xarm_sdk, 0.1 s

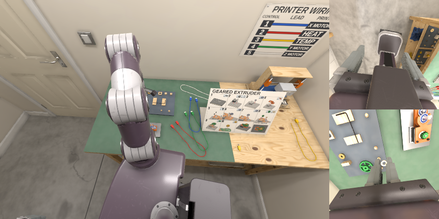R 181 -520 997, 0 -1 -100, -7 100 -1, 15. L 388 145 1072, 0 0 -100, 0 -100 0, 94. Base. Head -79 58. Camera -46 -70 1699, 10 -52 -85, -98 -18 0
right.set_servo_cartesian([180.6, -520.2, 996.9, -179.3, -0.3, -175.8])
right.set_gripper_position(134)
left.set_servo_cartesian([387.6, 144.8, 1071.9, -179.9, 0.2, 0.0])
left.set_gripper_position(850)
base.move(0.0, 0.0, 0.0)
head.move(-79.4, 58.2)

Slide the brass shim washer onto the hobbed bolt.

right.set_servo_cartesian([146.7, -470.2, 1005.2, -180.0, -0.6, -174.4])
right.set_gripper_position(110)
left.set_servo_cartesian([387.2, 144.9, 1072.2, -180.0, 0.1, 0.0])
base.move(0.0, 0.1, 0.0)
